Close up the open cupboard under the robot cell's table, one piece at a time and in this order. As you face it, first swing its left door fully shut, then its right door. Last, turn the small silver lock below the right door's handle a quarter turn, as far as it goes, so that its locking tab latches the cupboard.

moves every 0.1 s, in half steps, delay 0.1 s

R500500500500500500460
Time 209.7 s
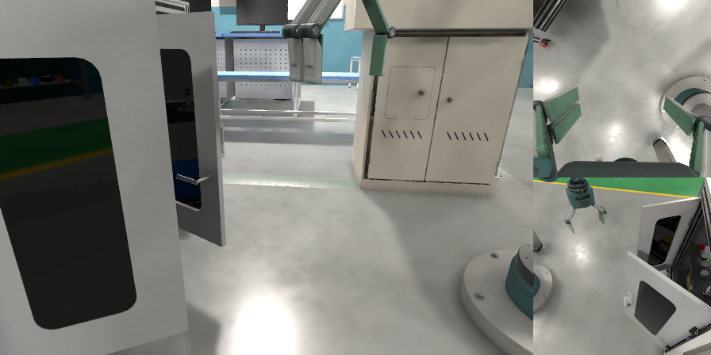C521 R532513405500600500580500561164e612313425

R485498494502500502460
R460496485503500508460
R435496474506500513500
R416494465510500519460
R407492454509500521460
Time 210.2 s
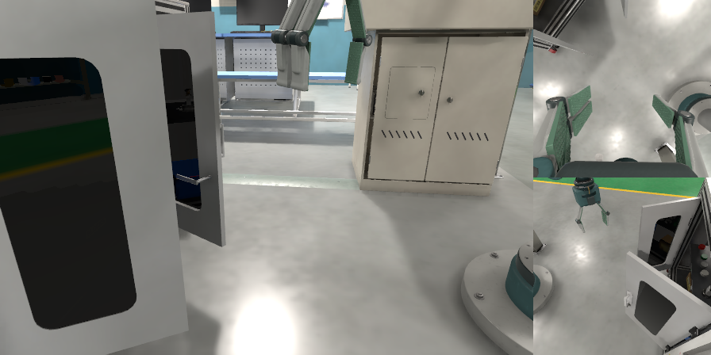C521 R521512401494600504580502561124e610314423

R403490450509498523460
R404490444509498525460
R406490442509500525460
R406490444509498525460
R404492448511498526460
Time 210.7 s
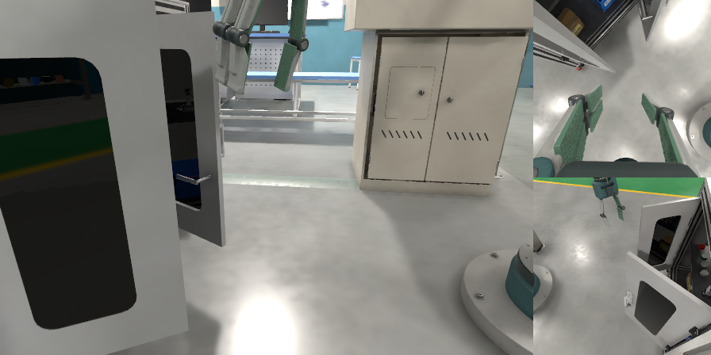C521 R494509387476596513578511561084e606321413

R399492457509498525460
R393494471509498527460
R395494489509498527460
R395496503509498525472
R416498528509496521500
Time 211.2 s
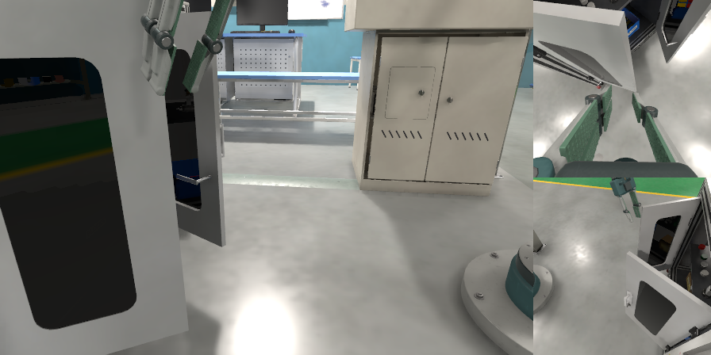C521 R466508380458588522575519564044e599332405

R449500550508490515500
R470498567507484511500
R472498575507480507500
R468500581508478503500
R461500586510478503500
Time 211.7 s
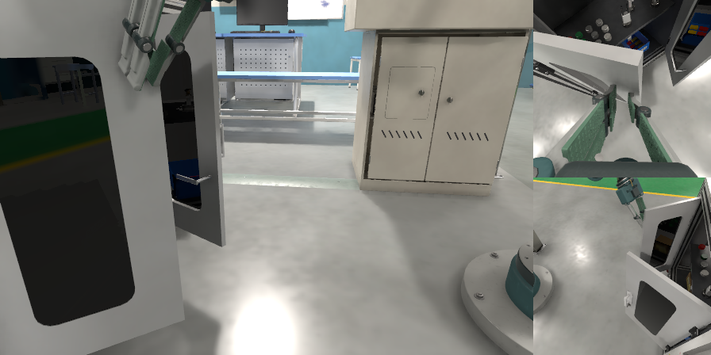C521 R453507396448582522564520574025e594335411

R455500587512478503500
R449500582510478503500
R442500577510478503500
R435500572510478503500
R429502568512478503500
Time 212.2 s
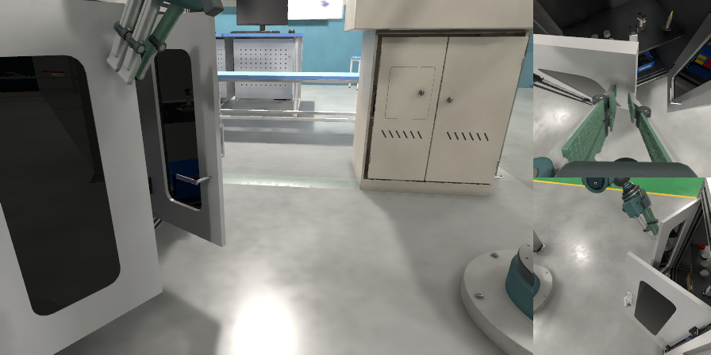C521 R439507419442580518546513588025e589337425

R426502563511478505500
R427500553509478505500
R430500546509480505500
R437500536507484505500
R442500527505486505500
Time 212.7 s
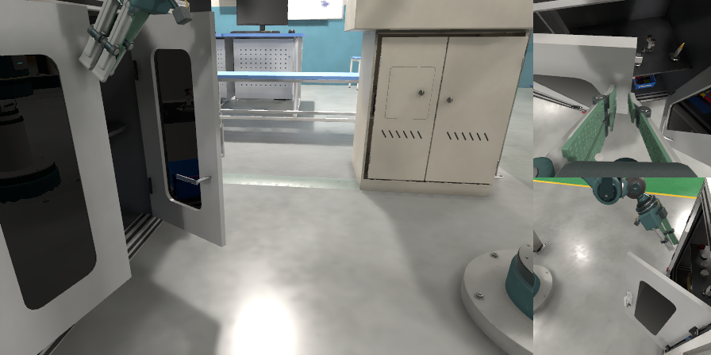C521 R420508434438577513527505596025e581345435

R451500520505488505500
R458502515505490505500
R464500512503492504500
R469498508503492504500
R473500507
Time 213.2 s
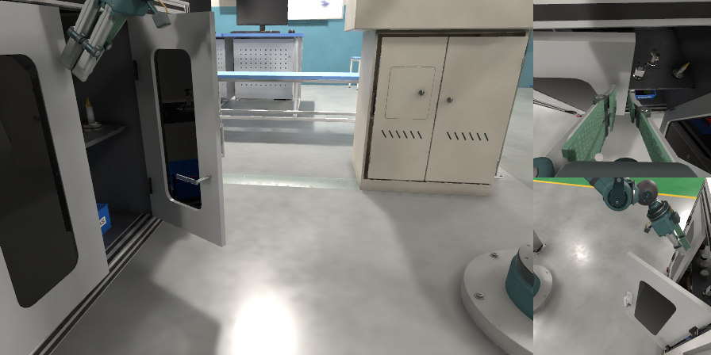C521 R407508440435575510517501599025e577352440

R479502505502496502500
R488500502502496502500
hold
R500500500
hold
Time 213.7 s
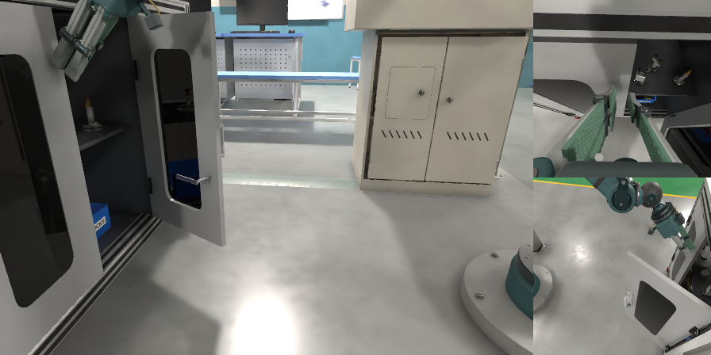C521 R404508441434575509514500599025e575355441

hold
R516500504502496500500
R541500513506492499500
R568500521510488497500
R586502523513482496500
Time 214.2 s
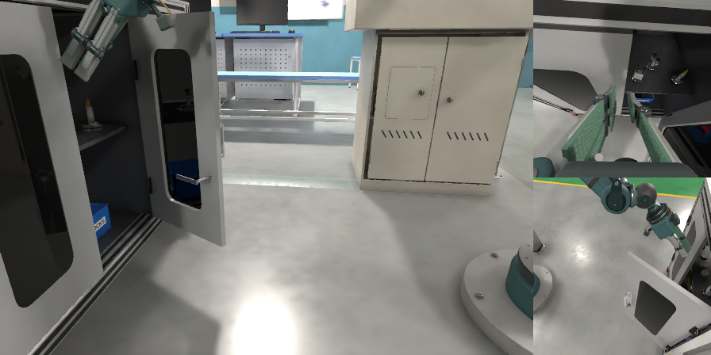C521 R410508443433574509509497599025e577352442

R596502526515480496500
R601506527515480494500
R603506527515480492500
R603506527515480492500
R604510523517480490500
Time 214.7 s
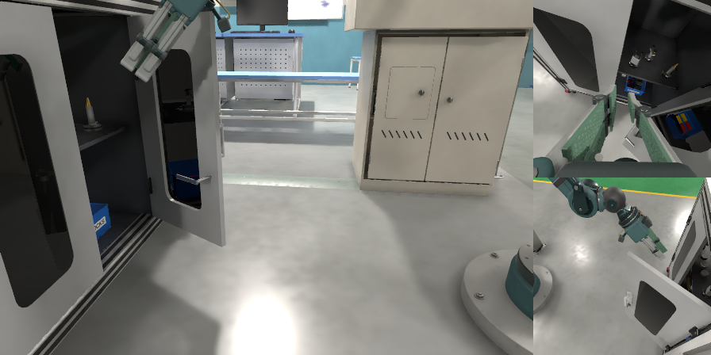C521 R437509449433574507490482598025e585338446

R604512521517480490500
R606514521515480492500
R604516523515478492500
R601518531515478490500
R596522542515480490500
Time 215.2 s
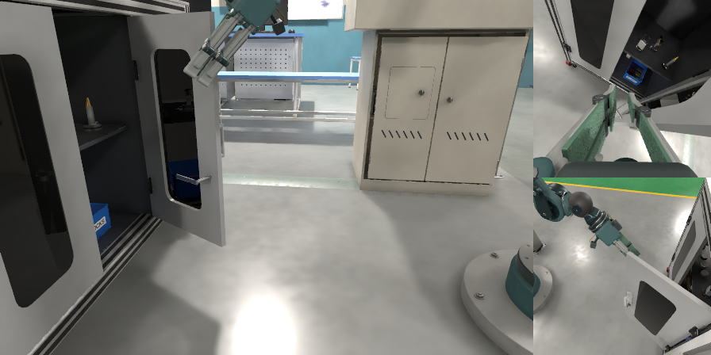C521 R467512455435576505470468590025e593329450

R586522555517480492500
R576522570517480492500
R558520584515480490500
R534520597515480490500
R502516599515480492500
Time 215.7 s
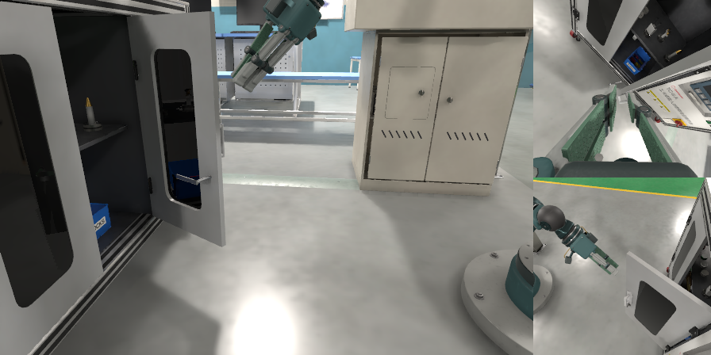C521 R487518474437578504452457576025e595327461

R468514597517480492500
R439510581517480492500
R418508558517480496500
R419506522516482498500
R434502482514484502500
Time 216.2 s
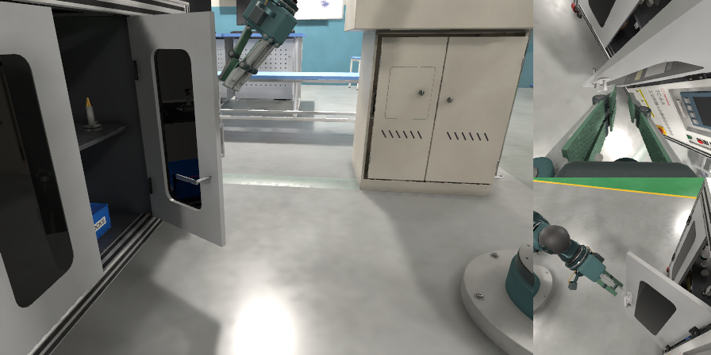C521 R474521495441581503435451557025e593332475

R450500451511486505500
R458500436511486507500
R457500424511484507500
R454502420511482507500
R445500421511480509500
